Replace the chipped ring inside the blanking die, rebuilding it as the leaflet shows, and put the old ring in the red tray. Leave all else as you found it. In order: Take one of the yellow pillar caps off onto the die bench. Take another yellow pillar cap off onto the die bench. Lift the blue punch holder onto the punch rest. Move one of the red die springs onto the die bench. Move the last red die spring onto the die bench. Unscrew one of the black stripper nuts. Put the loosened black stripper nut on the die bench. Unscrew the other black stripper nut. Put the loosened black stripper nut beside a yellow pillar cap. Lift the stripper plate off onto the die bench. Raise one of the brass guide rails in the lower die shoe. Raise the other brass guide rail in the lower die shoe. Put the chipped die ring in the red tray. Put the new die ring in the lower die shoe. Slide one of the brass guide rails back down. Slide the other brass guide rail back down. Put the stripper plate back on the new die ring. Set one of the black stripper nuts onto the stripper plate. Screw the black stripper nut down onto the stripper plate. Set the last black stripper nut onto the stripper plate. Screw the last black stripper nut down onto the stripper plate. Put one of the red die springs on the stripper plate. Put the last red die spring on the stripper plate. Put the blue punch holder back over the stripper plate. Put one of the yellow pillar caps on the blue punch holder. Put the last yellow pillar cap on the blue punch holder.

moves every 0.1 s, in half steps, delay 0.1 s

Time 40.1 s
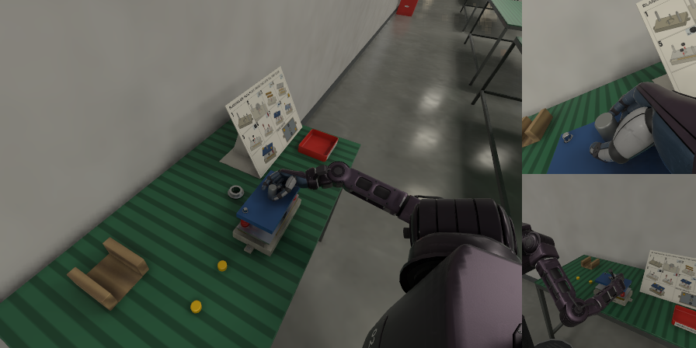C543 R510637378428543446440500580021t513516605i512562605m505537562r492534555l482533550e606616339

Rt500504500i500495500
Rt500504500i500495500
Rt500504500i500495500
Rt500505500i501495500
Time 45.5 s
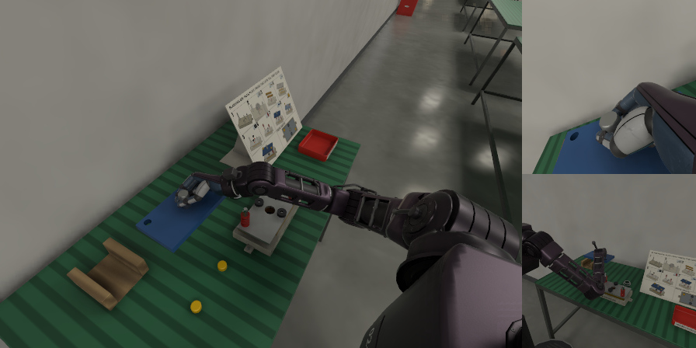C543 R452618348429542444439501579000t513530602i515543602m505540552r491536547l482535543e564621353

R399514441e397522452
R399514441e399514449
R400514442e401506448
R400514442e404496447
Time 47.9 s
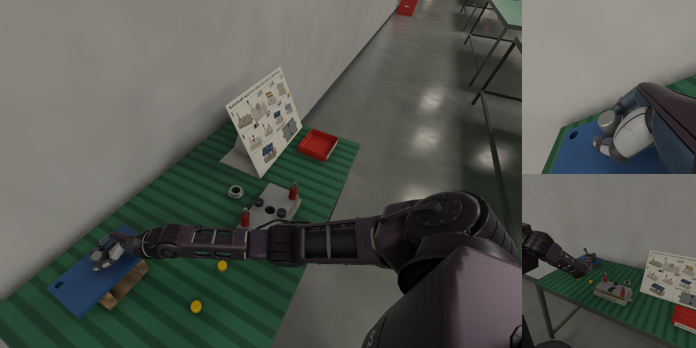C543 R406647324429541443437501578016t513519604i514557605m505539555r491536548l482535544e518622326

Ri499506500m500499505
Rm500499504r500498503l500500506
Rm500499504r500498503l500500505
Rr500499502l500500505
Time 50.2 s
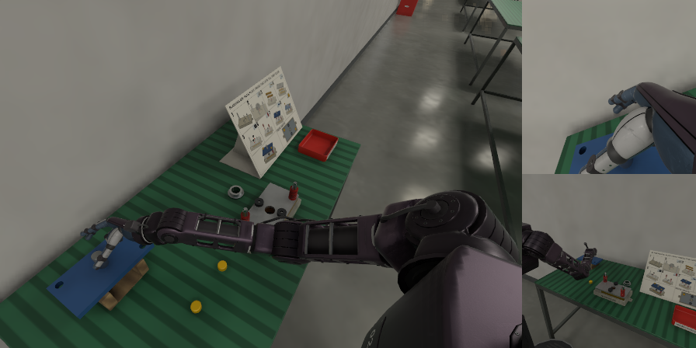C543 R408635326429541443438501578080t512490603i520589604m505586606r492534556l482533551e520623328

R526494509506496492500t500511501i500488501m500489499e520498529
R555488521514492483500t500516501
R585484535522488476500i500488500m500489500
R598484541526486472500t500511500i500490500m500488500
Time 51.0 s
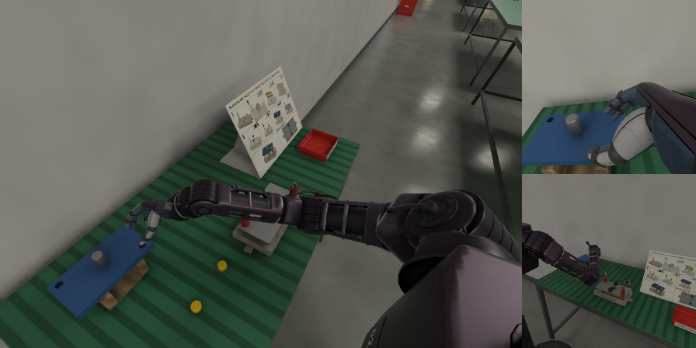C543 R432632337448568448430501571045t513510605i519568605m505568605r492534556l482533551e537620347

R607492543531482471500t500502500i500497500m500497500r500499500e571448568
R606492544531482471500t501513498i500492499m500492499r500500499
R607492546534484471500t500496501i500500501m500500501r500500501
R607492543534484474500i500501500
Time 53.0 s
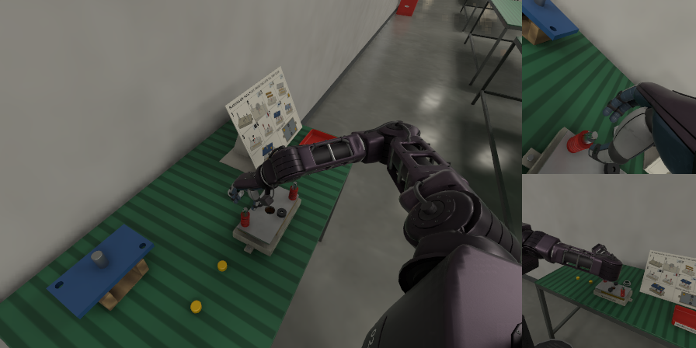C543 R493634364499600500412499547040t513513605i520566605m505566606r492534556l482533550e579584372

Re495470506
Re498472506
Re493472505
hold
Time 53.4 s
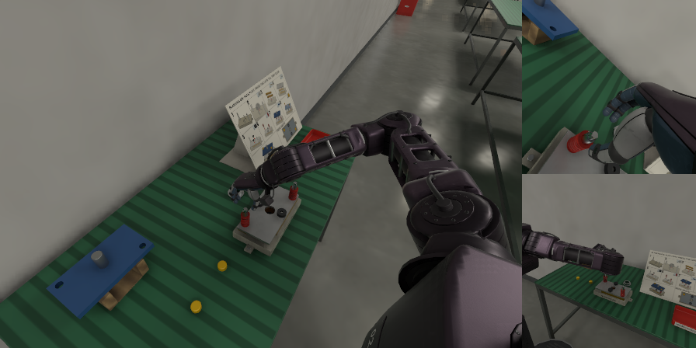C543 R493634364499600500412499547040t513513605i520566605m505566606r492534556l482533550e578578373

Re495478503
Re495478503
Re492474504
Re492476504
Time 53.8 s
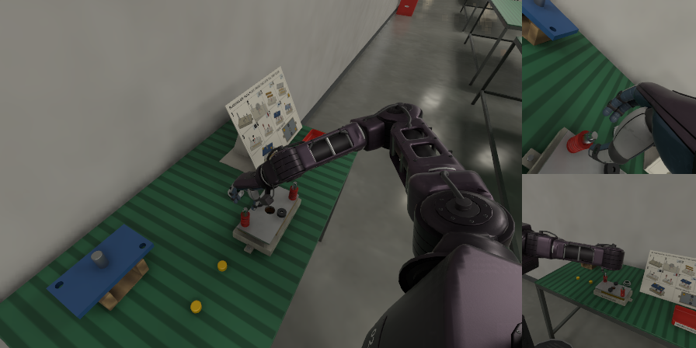C543 R493634364499600500412499547040t513513605i520566605m505566606r492534556l482533550e576574374

Re492476504
R500500497e492476504
Re492478504
hold
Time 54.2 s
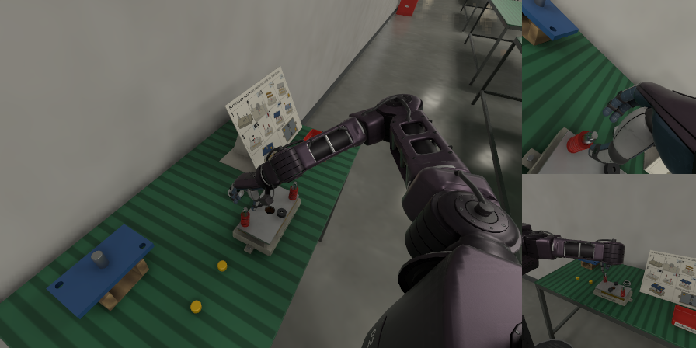C543 R492634364499600500412499547040t513513605i520566605m505566606r492534556l482533550e575569374

hold
hold
hold
R498520499
R498542499
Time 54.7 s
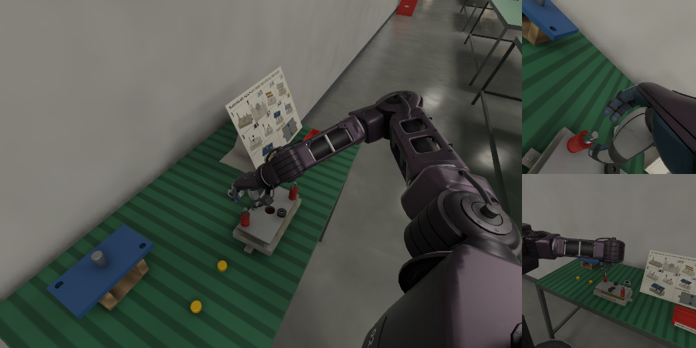C543 R493634364499600500412499547040t513513605i520566605m505566606r492534556l482533550e574567374

R498558499
R498560499
R500552497
R500538497
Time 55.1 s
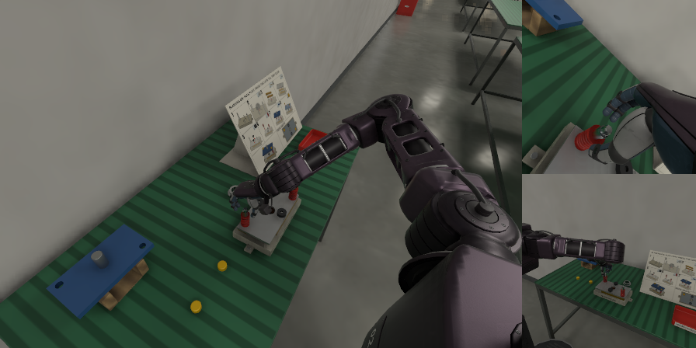C543 R492644364499600500412500547040t513513605i520566605m505566606r492534556l482533550e570570375

R500520497
hold
hold
Rt500507499i500494500m500493499
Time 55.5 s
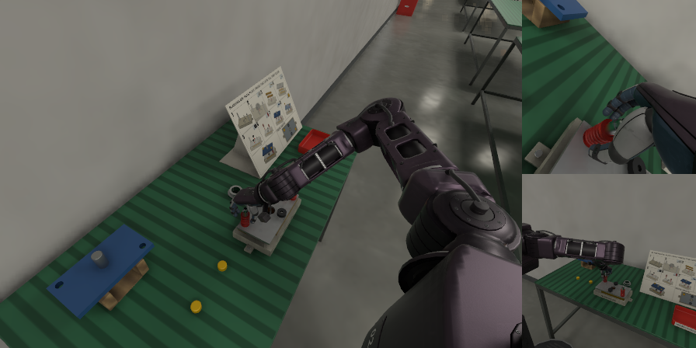C543 R492649364499600500412499547040t513513605i520566605m505566606r492534556l482533550e568572375

R501500498t500513499i500488500m500487499
Rt500512500i500489500
Rt500502500i500500499m501500500r500500499
Rt500506498i500500499m500500499r500500498l500500499
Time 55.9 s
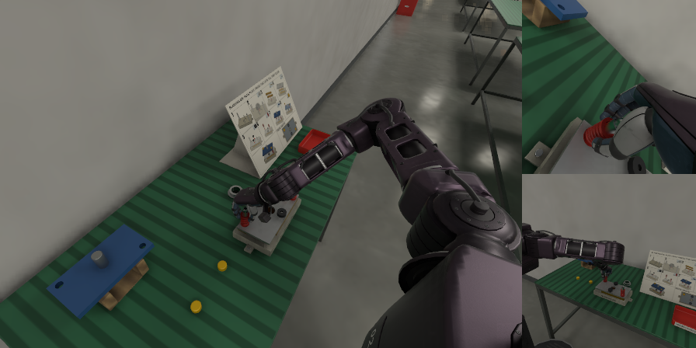C543 R492649364499600500412499547021t513522605i520555605m505556605r492534556l482533550e569572375

Rt501511497i500498499m500496498r500500497l501500498
Rt501513496i499495499
R498498499t501513496i499495499m500494498r500500498l501500498
Rt500513496m500494498r500500498l500500498
Ri500495499r500500498l500500498
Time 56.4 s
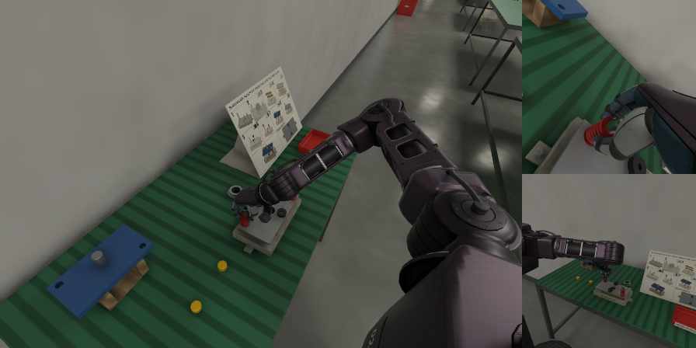C543 R493649364499600500412499547019t514524604i519555604m505556604r492533553l483533547e569572375

Rr500500498l500500498
Rr500500498
R498486499r500500498l500501498
R498462499
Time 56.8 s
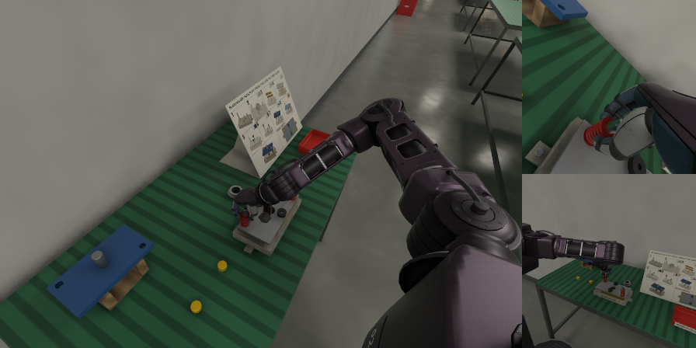C543 R493649364499600500412499547019t513523604i520555604m505556604r492533550l482533545e569572375

R498442499
R498430499r500501499l500501499
R498428499
R498426499
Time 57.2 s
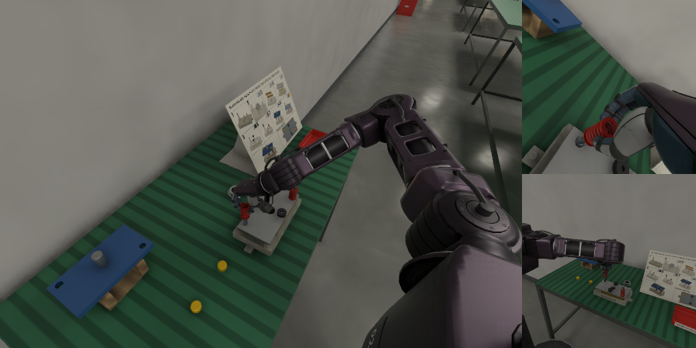C543 R492638364499600500412499547019t513524604i520555604m505556605r492534549l482534543e572570375

R482434503
R455450515r499501499l500501500
R431486524
R423534528e420494507
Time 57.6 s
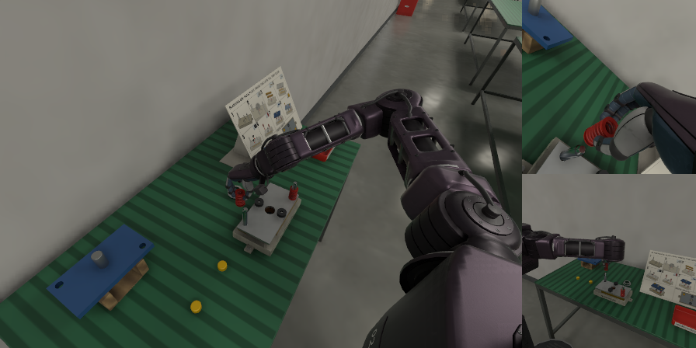C543 R487627366499600500412499547019t513524604i520555604m505556605r492535548l482535543e572566375

R423572528e409504501
R426588528
R429590527t502512497m500493498r500501499
R429592527
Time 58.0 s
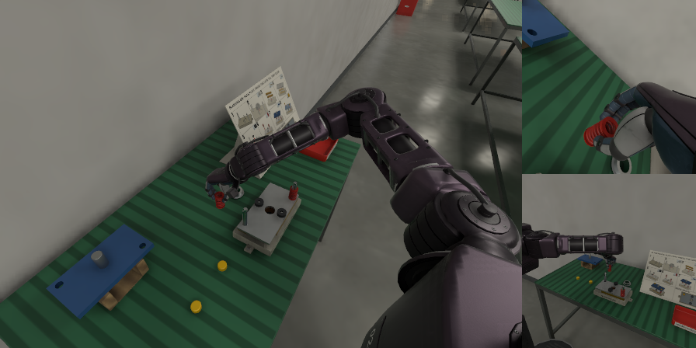C543 R472640372500600500412500547019t513524604i520555604m505556605r491535548l482535543e555567375

R438590522
R457584514
R479570506
R494550501
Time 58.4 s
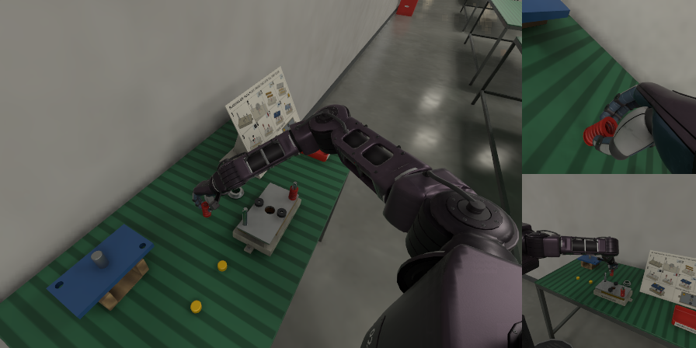C543 R461657377500600500412500547019t514524604i520555605m506556605r491536547l482535543e540576371

R501530498
hold
hold
hold
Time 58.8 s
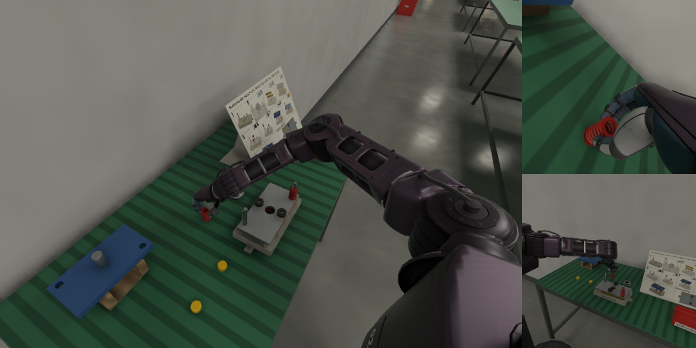C543 R461662377499600500412499547019t514524604i520555605m506556605r491536547l482535543e538581369

Rt500506499i499498500m500497499
Rt499500500i500499500m500499500
Rt500498500i500502500m500502500
Rt500496500i500504500m500504500
Rt500491500i500510500m500510500r500500501l500500501
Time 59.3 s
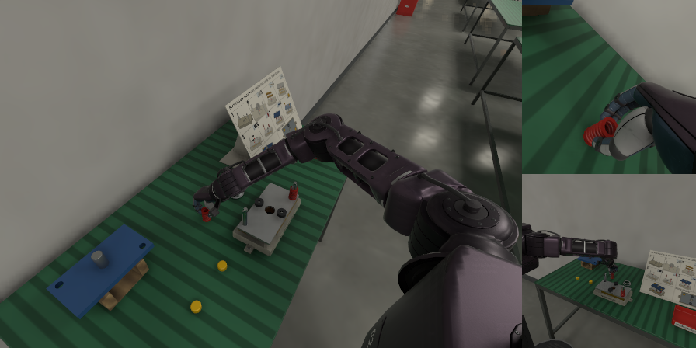C543 R461662377499600500412499547021t513522604i520556605m506557605r491536547l482535543e538581369

Rr500497503l501497503
Rm500505500r500498505l500499503
Rr500499503l500499504
Rr500500502
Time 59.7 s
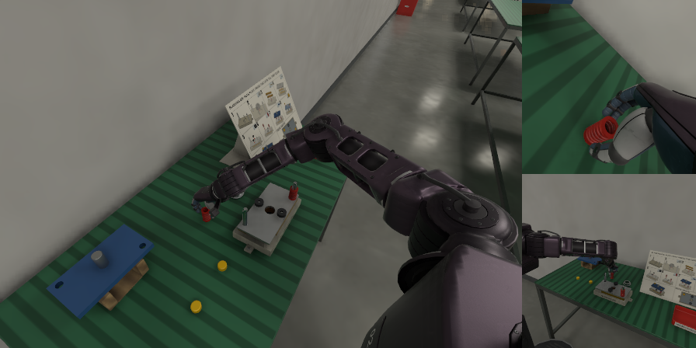C543 R461663377499600500412499547039t513514604i520565605m506566605r491534550l482533545e538581369

Rr500500502l501499503
Rt499499500
Rr500500502
Rr500500502l500500501
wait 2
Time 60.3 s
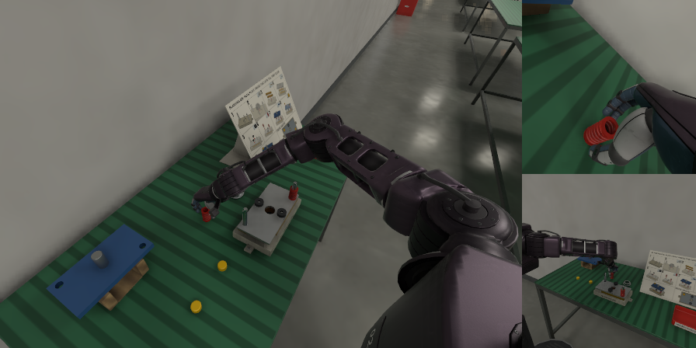C543 R461663377499600500412499547041t512512604i520566605m506566605r491533554l482533550e538581369

R501476498r500500501
R504452498e512466510
R522438502
R543440507
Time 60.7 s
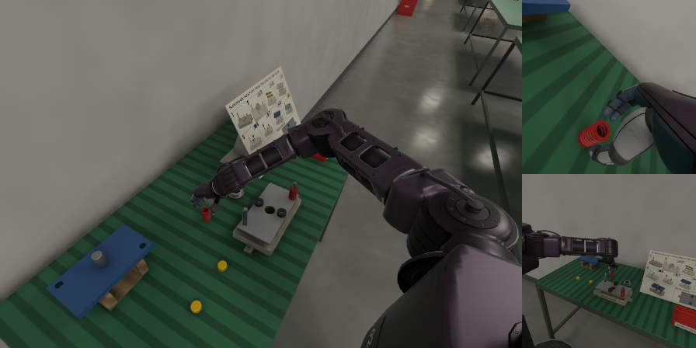C543 R461657377499600500412499547041t512512604i520566605m506566605r491533555l482533550e539578370

R571446514
R591454518
R602458521
R604460520
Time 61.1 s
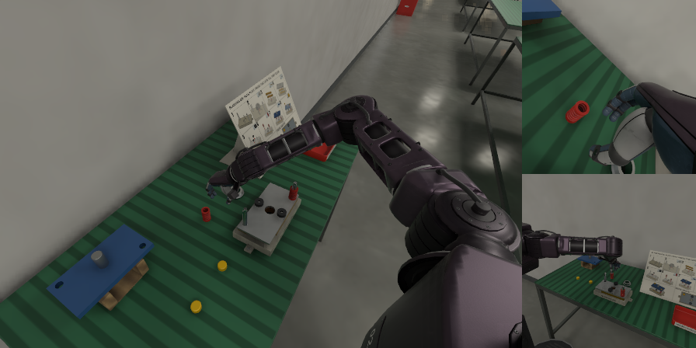C543 R476647380499600500412499547041t512512604i520566605m506566605r491533556l482533550e553572374

R603460519
R603462519
R602462521
R602460521
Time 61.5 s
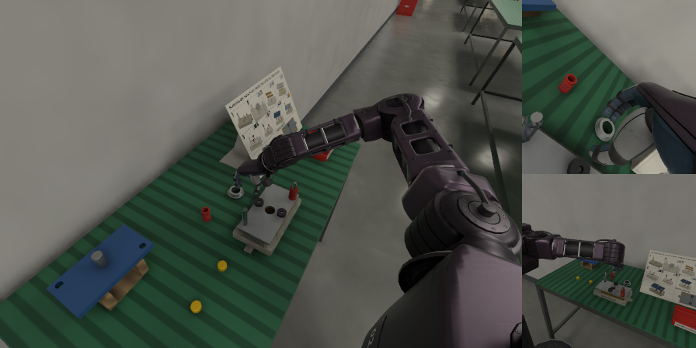C543 R496639385499600500412499547041t512512604i520566605m506566605r491533556l482533550e576569374

R602460521
R602464521
R602470521e597518447
R597482520
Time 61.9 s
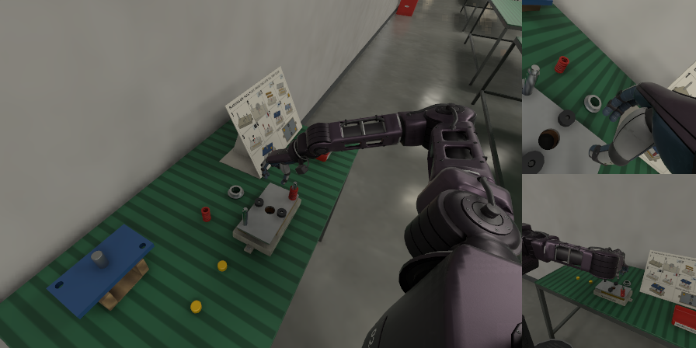C543 R516632389499600500412499547041t512512604i520566605m506566605r491533556l482533550e598569367

R575506515
R551524510
R523522506
hold
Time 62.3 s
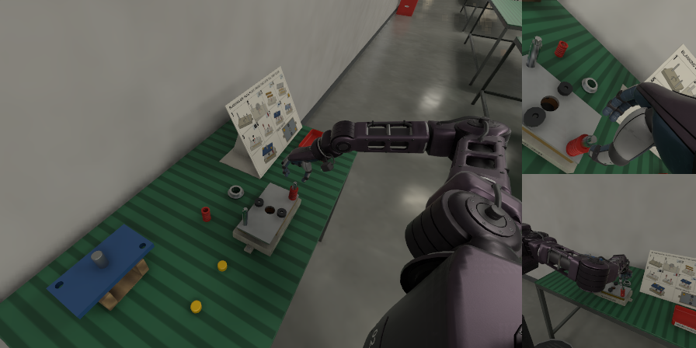C543 R530633392499600500412499547041t512512604i520566605m506566605r491533556l482533550e611572359

hold
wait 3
R496500499
hold
hold
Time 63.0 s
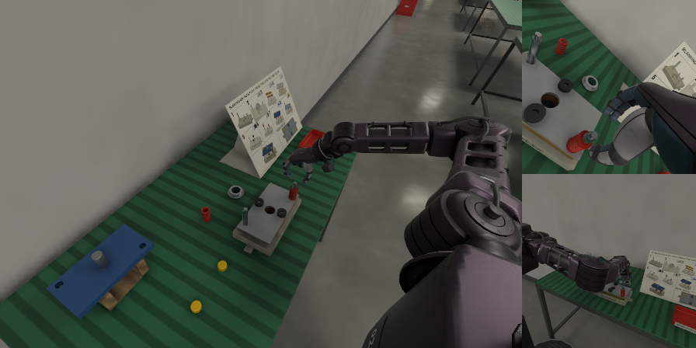C543 R530634392499600500412499547041t512512604i520566605m506566605r491533556l482533550e611572359

R498500499
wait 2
R498522499
R497542497
R497558497
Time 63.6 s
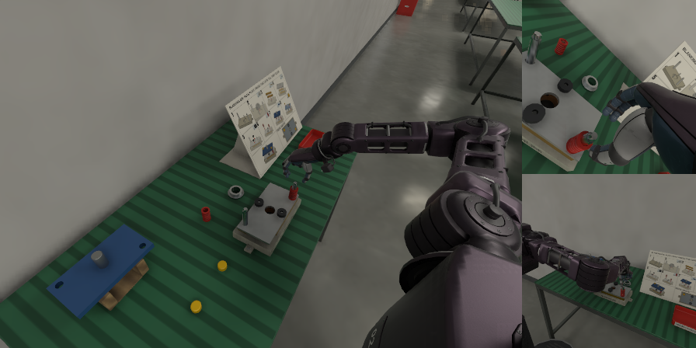C543 R530635393499600500412499547041t512512604i520566605m506566605r491533556l482533550e610572359

R500560497
R500550497
R500538497
R500522497
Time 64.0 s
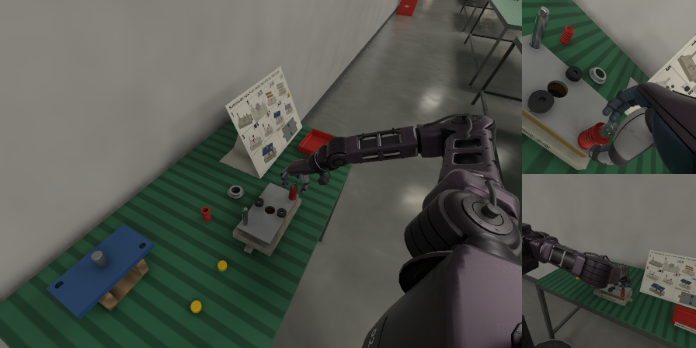C543 R530646393499600500412499547041t512512604i520566605m506566605r491533556l482533550e607572362

hold
R498500499
Rt500506500i500495500m500494500
Rt500512500i500489500m500488500
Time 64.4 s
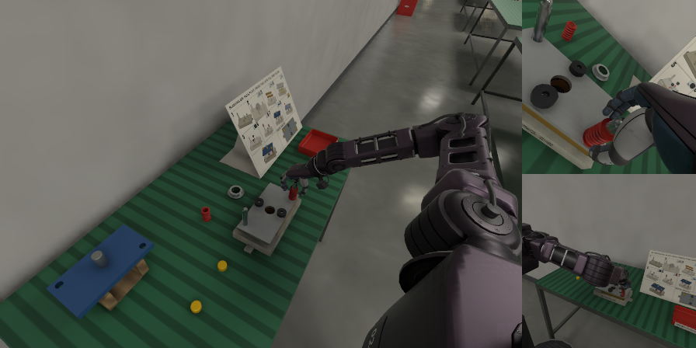C543 R530649392499600500412499547041t512512604i520566605m506566605r491533556l482533550e605572363

Rt500512500i500489500m500488500
Rt500503500i500498500m500499500
Rt501504499i500501500m499500499r500500499l500500499
Rt501509497i499499499m499498498r500500498l501500498
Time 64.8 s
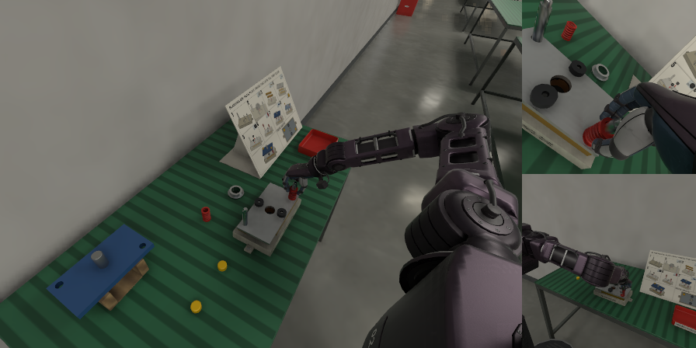C543 R530649392499600500412499547024t512520605i520556605m506557605r491533555l482533550e605572363

Rt501513496i499496499m500495498r500500497
Rl501500498
Rt501513496i500495499m500494498r500500498l501500498
Rt501513497r500500498
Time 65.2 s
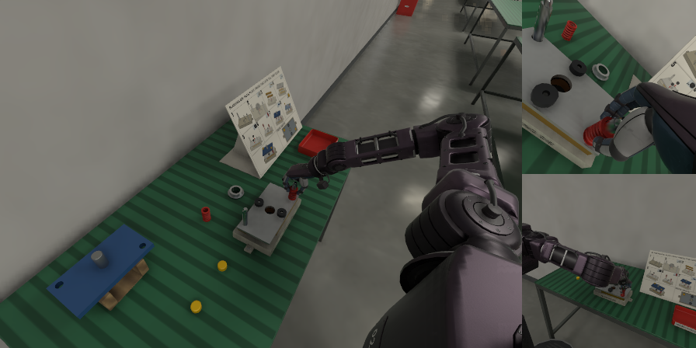C543 R530649392499600500412499547020t513523604i519555604m505556604r492533553l483533548e605572363

Rr500500498l500500498
Rr500500498l500500498
R496486499r500500498
R496464499r500501498l500501498
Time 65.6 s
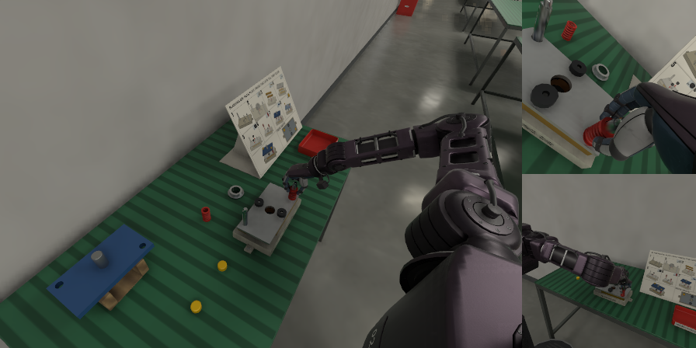C543 R530649392499600500412499547019t513522604i520555604m505555604r492533550l482533545e605572363

R497444497
R497434497t501514496r500501498
R497432497r500501499l500501499
R496430499
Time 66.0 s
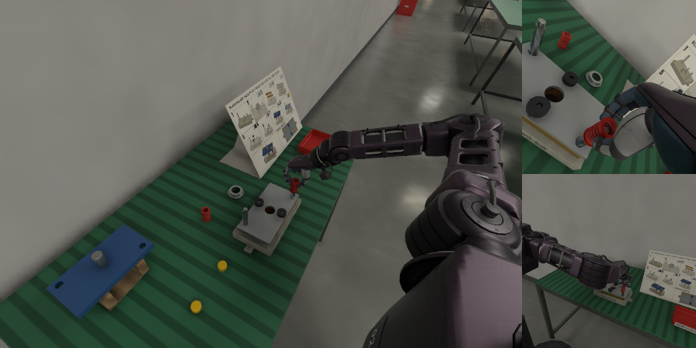C543 R530639392499600500412499547019t513522604i520554604m505555604r492534548l482534544e609571360

R483434499r500501499
R460442498
R431468496t500508498i499498500m500496499
R407502494t501509498i499497500m500495499r499501499
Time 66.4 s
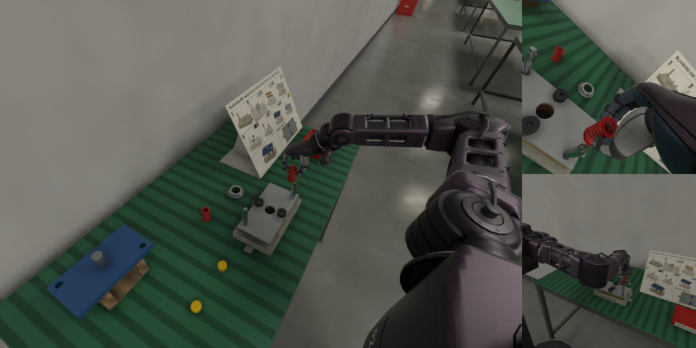C543 R525627392499600500412499547019t513523604i520555605m505555604r492535547l482535543e609570360

R394530494t501511497i499496499m500494498
R393544495t501512497i499495499m500493498
R396550495i499495498
R397550494t501514496i499493498m499491497
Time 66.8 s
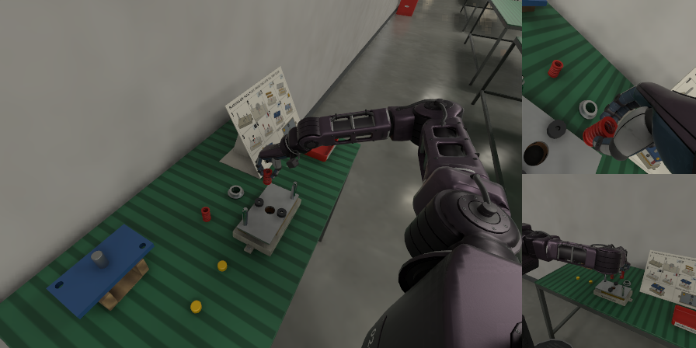C543 R505633392500600500412500547019t513523604i519555605m506556605r491536547l482535543e592568370

R395550492
R395550492e381510517
R394550494e378512507
R396550495
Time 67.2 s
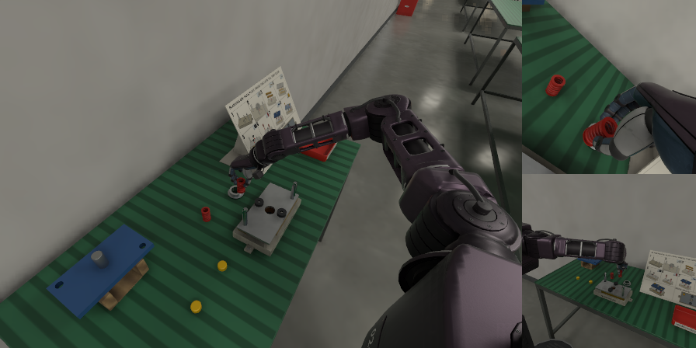C543 R485643391500600499412500547019t513523604i519555605m505555605r491536547l482535543e570570375

R399550495
R401548495
R419550496
R448556497
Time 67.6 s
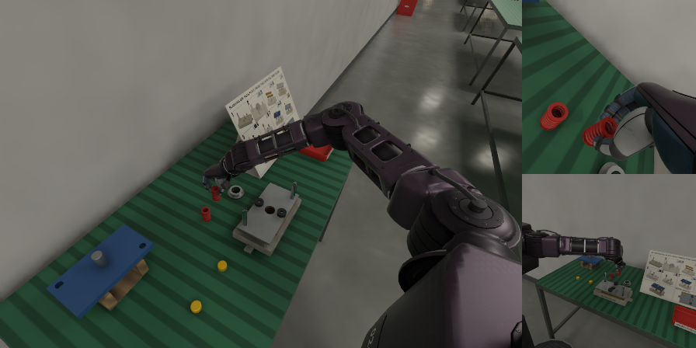C543 R465653390500600499412500547019t513523604i519555605m505555605r491536547l482535543e547575373

R478552498
R496540499
R502522501
R501508498t500509498i500497499m500494498
